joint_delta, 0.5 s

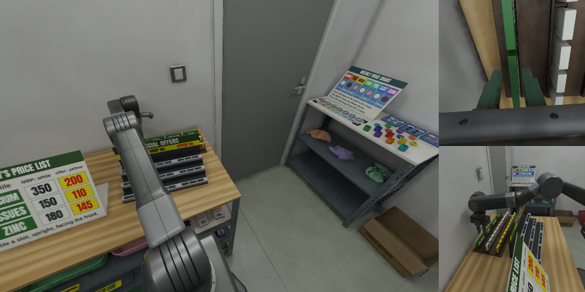R joints -9 80 15 2 80 -75, 849 60 85, 8 4 -100, -99 12 -7, 26. Torso joints 540. Base. Camera -89 -34 734, 68 -31 -66, -41 -91 0

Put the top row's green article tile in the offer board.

R499505520500476500474 B500500500
